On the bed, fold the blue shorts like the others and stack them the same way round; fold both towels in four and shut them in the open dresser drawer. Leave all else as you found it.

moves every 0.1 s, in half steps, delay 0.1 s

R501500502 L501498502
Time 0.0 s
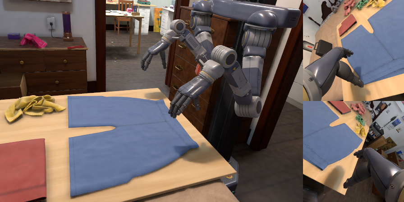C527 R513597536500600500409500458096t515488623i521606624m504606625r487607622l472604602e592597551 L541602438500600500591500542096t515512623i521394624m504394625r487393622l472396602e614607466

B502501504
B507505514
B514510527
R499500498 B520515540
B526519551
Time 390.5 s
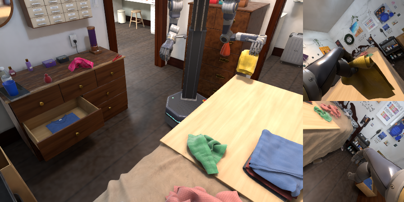C536 R535645588489597477459474413039t515520624i522574626m504574625r487575622l472577609e550640692 L688635585455564438537577552007t516466625i521443626m504444625r487450622l473449609e675634685

hold
hold
hold
hold
hold
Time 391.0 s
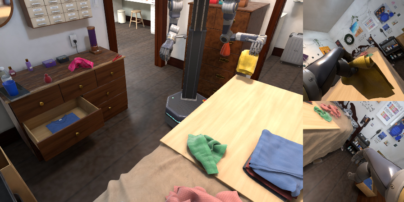C536 R535645588489597477459474413039t515520624i522574626m504574625r487575622l472577609e550640692 L688635585455564438537577552007t516466625i521443626m504444625r487450622l473449609e675634685

hold
hold
hold
hold
hold
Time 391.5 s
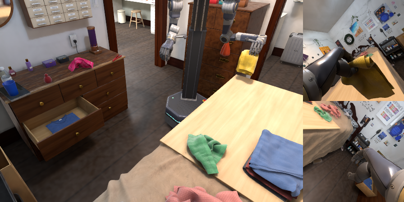C536 R535645588489597477459474413039t515520624i522574626m504574625r487575622l472577609e550640692 L688635585455564438537577552007t516466625i521443626m504444625r487450622l473449609e675634685

hold
hold
hold
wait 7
L496488486492494500500
L492480471484488500500e469518475
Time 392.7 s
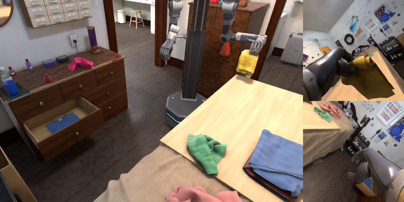C536 R535645588489597477459474413039t515520624i522574626m504574625r487575622l472577609e550640692 L688635585455564437537577552007t516466625i521443626m504444625r487450622l473449609e674634684

L490476463480486501500e459520469
L492472461480484501500e459518469
L494470460480482501500
L496470462480480503500
L496468462480478503500
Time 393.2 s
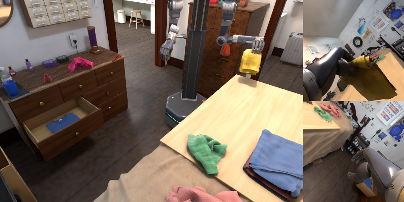C536 R535645588489597477459475413039t515520624i522574626m504574625r487575622l472577609e550640691 L687628573466550421529586542007t516465625i521443626m504444626r487450622l473449609e663639677

L499466463480476503500
L501466463481476505500
L501468465483474506500
L503470464485474506500m500508497
L504472466487474507500
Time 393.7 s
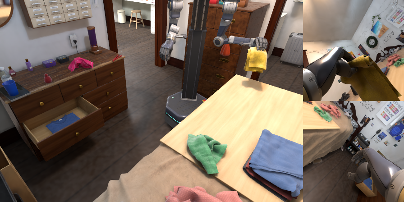C536 R535645588489597477459474413039t515520624i522574626m504574625r487575622l472577609e550640691 L687618562484534407516593532007t515465624i521442627m504444626r487450622l473449609e659639677

L504476468490472509500i499515494l500501500
L505480470492472510500
L503482472497472511500
L503488472501474510500
L500494475503476512500
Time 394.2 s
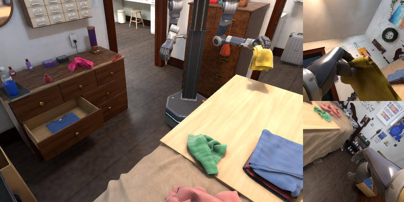C536 R535645588489597477459474413039t515520624i522574626m504574625r487575622l472577609e550640691 L689613553504528404502596528007t515465624i520443626m504444626r487450622l473450609e658639677

L496498476507478513500
L492504477511482512500
L486508479513484511500
L481512482516488512500t503478492
L475514484520492511500
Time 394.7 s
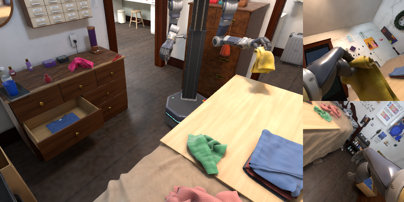C536 R535645588489597477459475413039t515520624i522574626m504574625r487575622l472577609e550640691 L688615545519539410484592536007t514465625i520443626m504444626r487450622l473450609e655640673

L467518486521494511500
L462522487523498509500
L458522490523502509500
L450522490525506508500
L444522490526510506500
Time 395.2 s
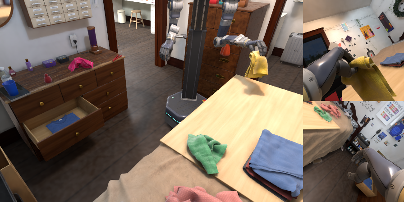C536 R535645588489597477459474413039t515520624i522574626m504574625r487575622l472577609e550640692 L677621542516559421475580554007t514466625i520444626m504444626r487450622l473450609e658641668

L439520489526514504500
L436518492525516502500i500514495
L434518492523518500500
L434516494522520498500
L437514496522522498500r501502500
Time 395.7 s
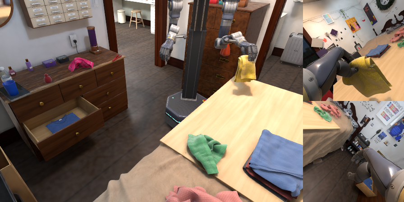C536 R535645588489597477459474413039t515520624i522574626m504574625r487575622l472577609e550640692 L661627539506575434482566573006t515466625i521444626m504445626r487450622l473450609e657642662

L437510498520522499500
L438510500520524497500
L443508502517524495500t502476491m500507497
L445506504517524494500r500502499
L450506505515524494500
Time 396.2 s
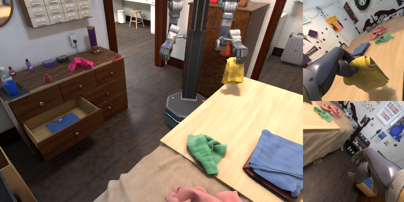C536 R535645588489597477459474413039t515520624i522574626m504574625r487575622l472577609e550640692 L642632539495587451503549587006t516466625i522445626m504445626r487451622l473450609e655642651

L456504507511520495500
L475502507508512498500
hold
hold
L502498501500500500500
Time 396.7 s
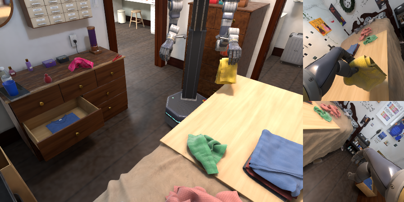C536 R535645588489597477459475413039t515520624i522574626m504574625r487575622l472577609e550640692 L634633540492591459516542589006t516466625i522445626m504446626r487451622l473450609e654641647

hold
hold
L501500502
hold
hold
hold
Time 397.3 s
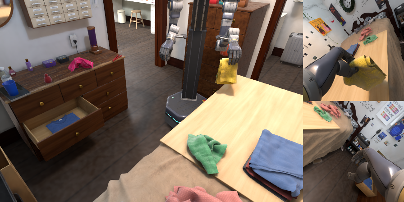C536 R535645588489597477459475413039t515520624i522574626m504574625r487575622l472577609e550640692 L634633540492591459516542589006t516466625i522445626m504446626r487451622l473450609e654641647

B502499497
B507498491
B514497484
B521495477
B527493470
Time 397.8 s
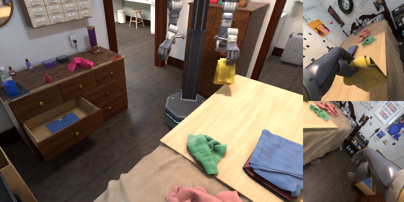C536 R530645587488597477456474414039t515520624i522574626m504574625r487575622l472577609e549640690 L628632536491591459519542589006t516466625i522445626m504446626r487451622l473450609e651641643

B532491463
B536490457
B541488452
B546487447
B550486442
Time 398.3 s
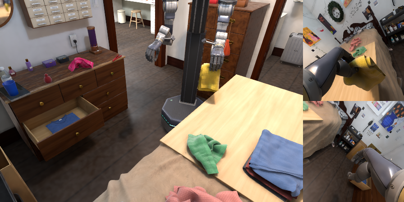C536 R502645582484597480441474424039t515520624i522574626m504574625r487575622l472577609e540640680 L589633514483591461535542584006t517466625i522445626m504446626r487451622l473450609e631641614

B553484438
B556483434
B558482431
B560482429
B561481429
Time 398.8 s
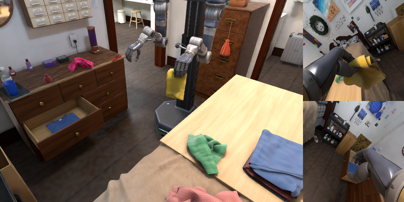C536 R462645584480597485423474441039t515520624i522574626m504574625r487575622l472577609e524640669 L529633496474591467555542572006t517466625i522445626m504446626r487451622l473450609e595641583

B561481428
B561481428
B561481428
B559482430
B557483433
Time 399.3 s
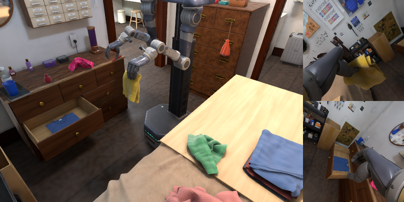C536 R422645598476597491410475465039t515520624i522574626m504574625r487575622l472577609e505640663 L462633495466591475573542554006t518466625i522444626m504446626r487451622l473450609e549641560

B555484436
B552484439
B548486443
B544487448
B540489454
